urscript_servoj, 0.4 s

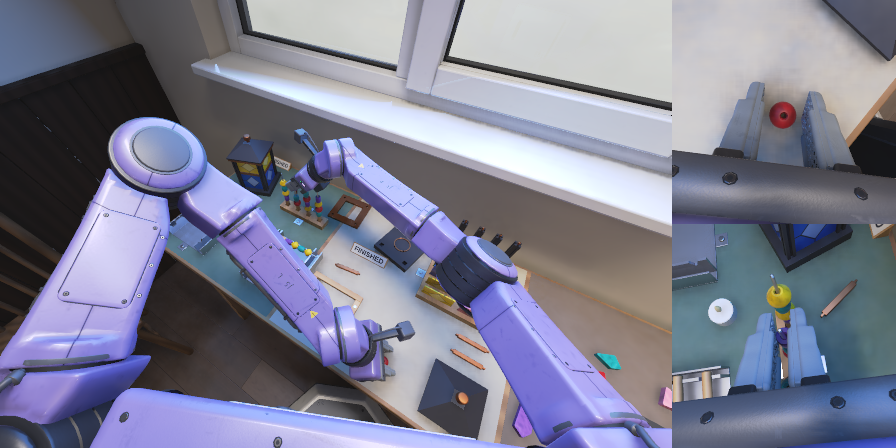R joints 72 -7 113 49 57 61 -35, 639 191 125, 30 64 -71, 91 -42 0, 13. L joints 111 6 52 133 -125 -36 -105, 246 -81 21, 4 -50 -87, -100 -9 0, 33. Torso joints 676. Base. Head 7 52. Camera 126 10 625, 61 8 -79, 12 -99 0
servoj([1.2552, -0.1209, 1.9672, 0.8512, 0.9874, 1.0653, -0.6083]) # right
rq_move(220) # right
servoj([1.9298, 0.1089, 0.9146, 2.3126, -2.1789, -0.6253, -1.8403]) # left
rq_move(165) # left
set_torso([0.676])
set_base([0.000, 0.000, 0.0000])
set_head([0.1234, 0.9082])

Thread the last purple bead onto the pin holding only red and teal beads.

servoj([1.2541, -0.1179, 1.9659, 0.8574, 0.9860, 1.0661, -0.6046]) # right
rq_move(179) # right
servoj([1.9284, 0.1087, 0.9146, 2.3128, -2.1799, -0.6259, -1.8392]) # left
rq_move(254) # left
set_base([0.000, 0.000, 0.0001])
set_head([0.1246, 0.9078])
